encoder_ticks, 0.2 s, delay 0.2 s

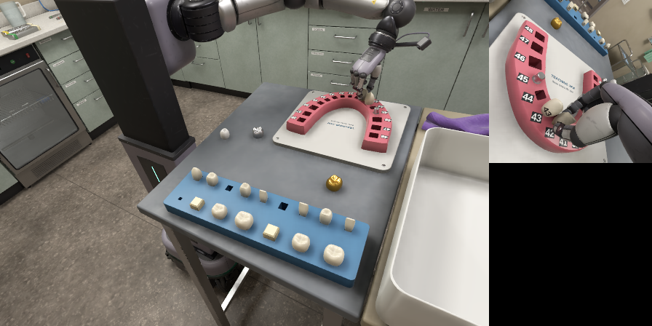R joints 93 28 -83 76 50 -92 105, 174 -572 57, 1 0 -100, -89 46 -1, 6, tips 13 26 104, 13 51 106, 6 38 53, -8 36 46. Torso joints 772. Base. Camera -553 -708 477, 58 46 -67, 52 -84 -13
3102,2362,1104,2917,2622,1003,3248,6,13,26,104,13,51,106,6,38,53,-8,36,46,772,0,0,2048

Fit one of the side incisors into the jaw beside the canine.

3095,2364,1114,2914,2626,1010,3253,0,15,38,101,15,39,101,6,38,53,-8,36,46,772,0,0,2048
